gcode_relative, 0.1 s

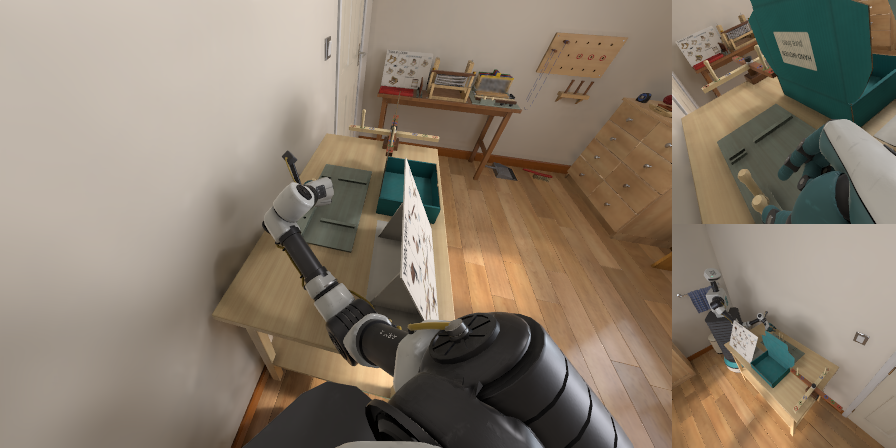R 610 -419 157, 79 -21 -57, -26 -97 0, 15, tips 15 26 124, 15 68 125, 6 44 74, -10 40 66, -22 39 59. Base. Head -40 42. Camera 83 -57 622, 53 -47 -70, -64 -77 3

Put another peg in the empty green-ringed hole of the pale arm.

G91 G1 X-2.6 Y-1.6 Z-16.6 A0.0 B-0.4 C0.6 S15.2
